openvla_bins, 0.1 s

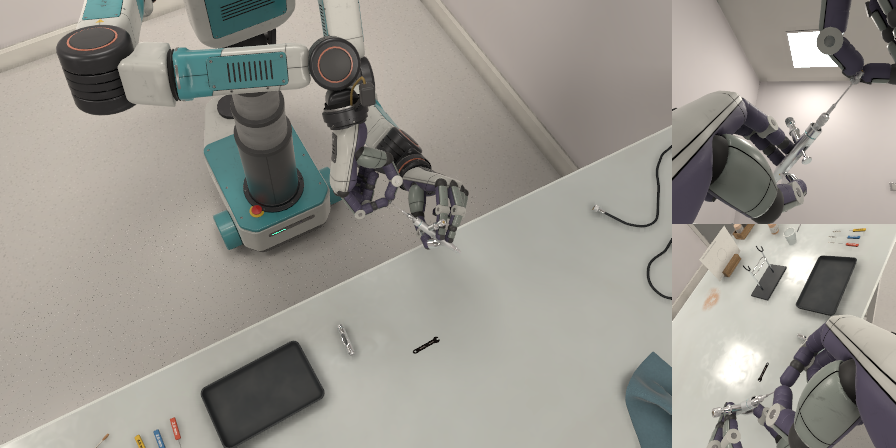R 82 -31 909, 77 55 32, -61 78 13, 0, tips 18 39 104, 20 53 103, 7 33 70, -8 29 65, -17 31 57. L 154 19 943, 1 94 -35, -55 30 78, 21, tips 15 -29 122, 24 -65 122, 6 -66 123, -8 -29 64, -17 -31 56. Camera 1928, -1 -46 -89

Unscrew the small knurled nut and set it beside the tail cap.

127 127 128 128 128 128 0 128 128 128 128 128 128 128 128 128 128 128 128 128 128 128 128 128 128 128 128 128 16 128 128 128 128 128 128 128 128 128 128 128 128 128 128 128
